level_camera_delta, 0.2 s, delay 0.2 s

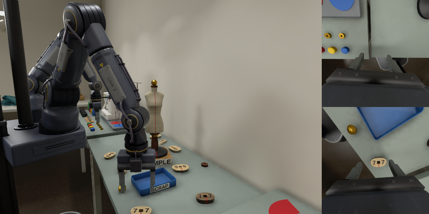R -74 352 549, 0 100 1, 100 0 4, 80. L -420 296 1236, 0 100 0, 39 0 -92, 67. Base. Camera 429, 0 17 99, 100 0 0

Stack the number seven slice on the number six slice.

R511529484499500500500 L500500500 B500500500
